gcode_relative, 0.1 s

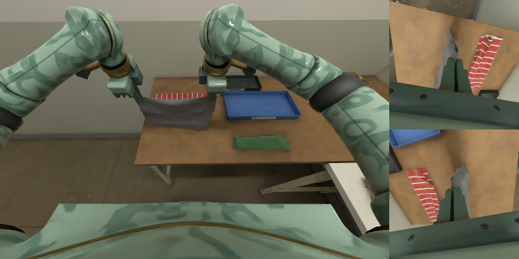R 480 -58 223, 19 -2 -98, -98 -2 -19, 2. L 475 197 222, 19 1 -98, 98 0 19, 2. Base. Head 0 58. Camera 140 0 545, 53 0 -85, 0 -100 0

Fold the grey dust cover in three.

T1 G91 G1 X0.3 Y0.7 Z3.2 A0.0 B-0.3 C0.0 S2.9
T2 G91 G1 X0.8 Y0.0 Z2.8 A0.0 B-0.3 C0.0 S2.0
